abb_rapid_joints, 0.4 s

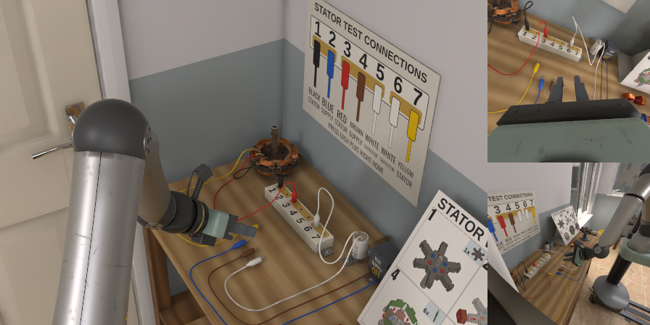R joints 37 38 4 113 81 -46 117, 431 -437 923, -1 -81 -59, -90 -25 35, 21. Torso joints 528. Camera -467 28 1859, 71 -37 -60, -47 -88 -2
MoveAbsJ [36.8,38.3,4.5,113.1,81.2,-45.7,117.2], vmax, fine, tool0;
g_MoveTo 21.3;
Set_torso [527.8];

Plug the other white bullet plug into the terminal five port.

MoveAbsJ [37.2,41.0,6.1,118.5,69.0,-47.4,153.0], vmax, fine, tool0;
